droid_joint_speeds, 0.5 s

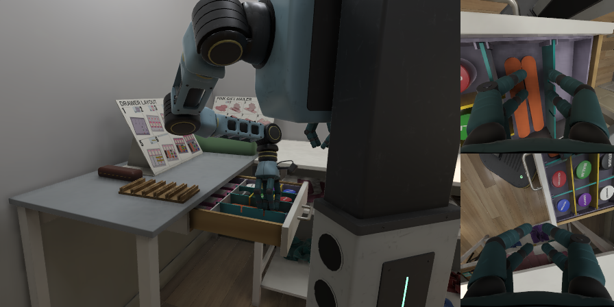R joints 51 60 -60 134 74 -100 35, 342 -194 219, -1 0 -100, 84 54 -1, 13, tips 18 -15 131, 19 15 131, -19 15 131, -19 -15 131. L joints 54 13 -93 87 76 -91 33, 288 15 46, -39 13 -91, -65 66 37, 30, tips 19 23 131, 19 -23 131, -19 -23 131, -19 23 131. Torso joints 699. Base. Camera -451 392 384, 92 -32 -21, -32 -95 2

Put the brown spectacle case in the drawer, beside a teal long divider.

[0.00, 0.00, 0.00, 0.00, 0.00, 0.00, 0.00, 0.88, 0.000, 0.000, 0.000, 0.000, 0.000, 0.000, 0.000, 0.000, 0.000, 0.000, 0.000, 0.000, 0.16, 0.14, 0.12, 0.31, 0.14, -0.18, 0.14, 0.61, 0.000, 0.025, 0.000, 0.000, -0.022, 0.000, 0.000, -0.024, 0.000, 0.000, 0.024, 0.000, 0.000, 0.000, 0.000, 0.000]
